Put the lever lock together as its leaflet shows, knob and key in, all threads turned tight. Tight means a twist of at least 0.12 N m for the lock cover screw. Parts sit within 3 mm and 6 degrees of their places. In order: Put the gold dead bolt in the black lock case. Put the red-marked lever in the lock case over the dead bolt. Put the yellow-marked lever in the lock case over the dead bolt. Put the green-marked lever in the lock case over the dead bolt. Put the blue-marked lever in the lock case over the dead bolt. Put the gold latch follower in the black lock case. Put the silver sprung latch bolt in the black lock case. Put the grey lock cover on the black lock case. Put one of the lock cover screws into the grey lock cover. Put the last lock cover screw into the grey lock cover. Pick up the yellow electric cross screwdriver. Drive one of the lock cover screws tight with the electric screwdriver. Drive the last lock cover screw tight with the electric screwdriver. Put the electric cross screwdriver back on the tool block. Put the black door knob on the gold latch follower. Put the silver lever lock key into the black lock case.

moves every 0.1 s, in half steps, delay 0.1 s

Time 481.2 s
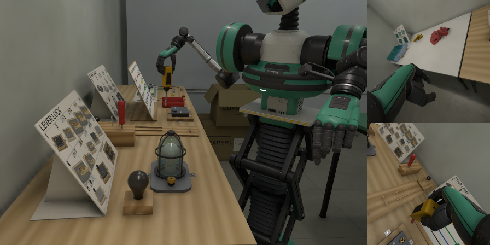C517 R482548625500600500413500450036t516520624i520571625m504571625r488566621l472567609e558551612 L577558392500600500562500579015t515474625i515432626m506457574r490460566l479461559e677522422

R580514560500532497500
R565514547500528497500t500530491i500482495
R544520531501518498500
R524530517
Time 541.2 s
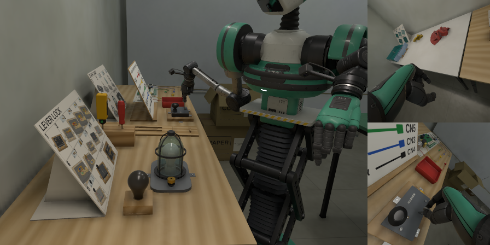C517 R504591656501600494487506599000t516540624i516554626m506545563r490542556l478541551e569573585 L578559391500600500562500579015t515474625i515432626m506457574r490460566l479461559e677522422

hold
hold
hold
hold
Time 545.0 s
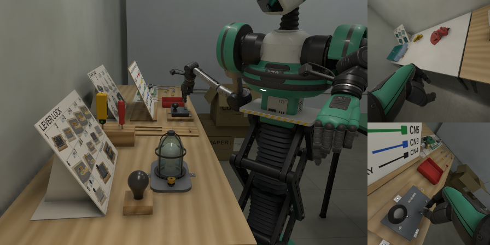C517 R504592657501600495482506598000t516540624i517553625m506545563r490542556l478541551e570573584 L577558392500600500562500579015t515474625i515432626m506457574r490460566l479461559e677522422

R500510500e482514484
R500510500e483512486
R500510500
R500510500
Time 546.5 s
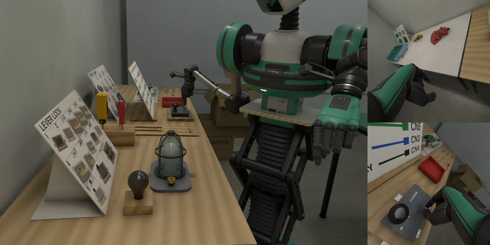C517 R504595657501600495482506598002t516535624i517558626m506545563r490542557l478541551e567575581 L577558392500600500562500579015t515474625i515432626m506457574r490460566l479461559e677522422

Rm500499508l501498506
Ri499502500
R500488500m500499504r500500502l500500503
R503464500m500500502r500500502l500500502
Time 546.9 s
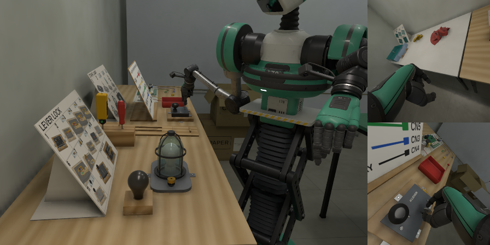C517 R504595657501600494482506598008t515531624i516563626m506543571r490540562l479539557e567575581 L577558392500600500562500579015t515474625i515432626m506457574r490460566l479461559e677522422

R516444502m500500502r500500502l500500502
R538434505r500500502
R560438509m500501502r500500502e511494505
R573448508l500500501e503502492
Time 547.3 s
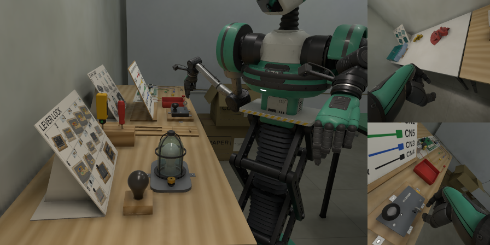C517 R511582658501600495482505598008t515530624i515564626m507543573r490540565l478540559e569574584 L577558392500600500562500579015t515474625i515432626m506457574r490460566l479461559e677522422

R573460508e490510486
R566466508e496504492
R553474506498500499500e500500497
R541480505e493502500
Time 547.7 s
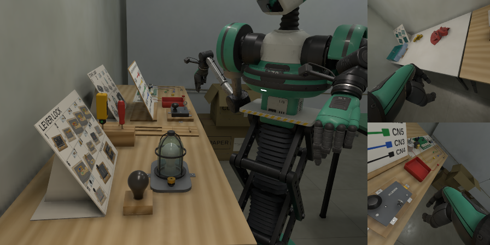C517 R524575659501600495482505598008t515530624i515564626m507544574r490540566l478540560e568575581 L577558391500600500562500579015t515474625i515432626m506457574r490460566l479461559e677522422

R525488503e487506498
R509494501e490504500
hold
R500500500
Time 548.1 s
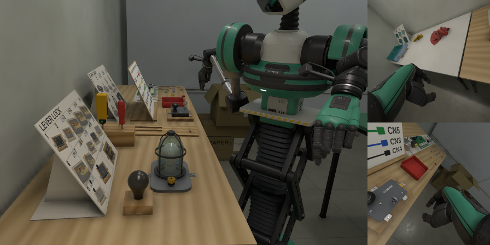C517 R528573660501600494482506598008t515530624i515564626m507544574r490540566l478540560e567575581 L577558392500600500562500579015t515474625i515432626m506457574r490460566l479461559e677522422

hold
hold
hold
hold
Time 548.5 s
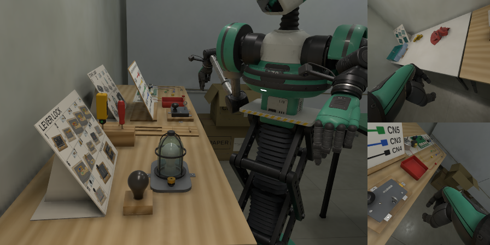C517 R529573660501600494482506598008t515530624i515564626m507544574r490540566l478540560e567575581 L577558392500600500562500579015t515474625i515432626m506457574r490460566l479461559e677522422

hold
hold
hold
hold
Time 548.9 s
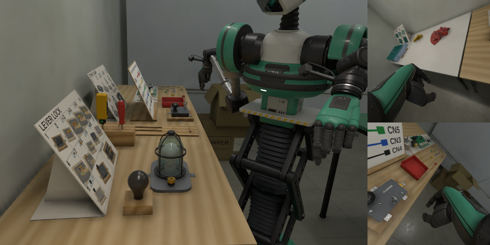C517 R529573660501600494482506598008t515530624i515564626m507544574r490540566l478540560e567575581 L577558392500600500562500579015t515474625i515432626m506457574r490460566l479461559e677522422

done
